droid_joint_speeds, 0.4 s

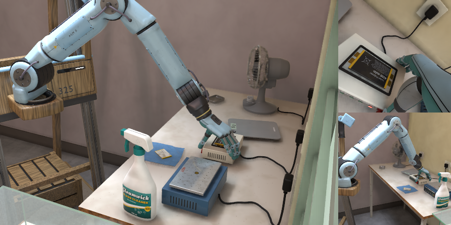R joints -37 45 3 99 -111 9 119, 792 376 37, 3 1 -100, 88 47 3, 96, tips 14 -22 119, 22 114 121, 5 110 125, -13 105 122, -28 101 104. Torso joints 510. Camera 1583 -497 692, -71 58 -40, 62 78 3

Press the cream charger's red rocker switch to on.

[0.31, -0.30, 0.40, 0.23, -0.39, 0.23, 0.26, 0.00, 0.000, -0.018, -0.012, -0.001, 0.019, -0.015, -0.001, 0.026, -0.018, 0.000, 0.026, -0.017, 0.001, 0.018, -0.013, 0.000]
